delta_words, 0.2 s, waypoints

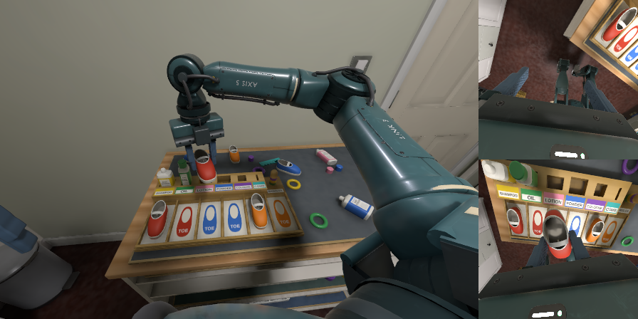R -95 253 339, 0 100 1, 90 -1 44, 42. L -342 213 83, 0 100 0, 90 0 43, 110. Base. Camera 465, 0 58 81, 100 0 0

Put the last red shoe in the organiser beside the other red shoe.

R left 40 down 41 near 26 cw 12 close 7 L right 0 B500500500
